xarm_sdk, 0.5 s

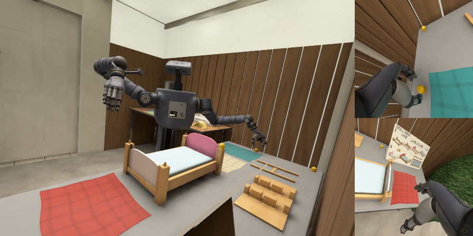R 443 -360 293, 0 0 -100, 100 0 0, 96, tips 15 -12 123, 21 106 124, 4 106 125, -13 107 122, -28 104 102. L 180 675 54, 0 -1 -100, -51 -86 1, 45, tips 15 -17 124, 23 -77 125, 6 -77 125, -10 -40 66, -22 -39 59. Base. Camera 1195 -282 390, -95 26 -16, 24 96 13
right.set_servo_cartesian([443.1, -360.3, 293.0, 180.0, 0.0, 90.0])
right.set_gripper_position(850)
right.move_thumb(14.9, -12.0, 123.1)
right.move_index(21.1, 105.6, 124.2)
right.move_middle(3.9, 106.3, 125.3)
right.move_ring(-12.5, 106.7, 121.6)
right.move_little(-28.2, 104.4, 102.2)
left.set_servo_cartesian([179.8, 674.6, 54.2, 179.7, -0.2, -30.9])
left.set_gripper_position(398)
left.move_thumb(15.2, -16.6, 123.9)
left.move_index(23.2, -76.6, 125.2)
left.move_middle(6.2, -76.6, 125.2)
left.move_ring(-10.3, -40.0, 66.2)
left.move_little(-21.7, -39.5, 59.4)
base.move(0.0, 0.0, 0.0)

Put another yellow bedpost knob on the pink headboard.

right.set_servo_cartesian([443.0, -360.4, 292.8, 180.0, 0.0, 90.0])
left.set_servo_cartesian([178.3, 673.1, 44.3, 179.8, -0.2, -30.9])
left.set_gripper_position(399)
left.move_thumb(15.1, -16.8, 123.9)
left.move_index(23.0, -76.8, 125.4)
left.move_middle(6.0, -76.7, 125.3)
left.move_ring(-10.3, -40.1, 65.5)
left.move_little(-21.4, -39.5, 59.5)
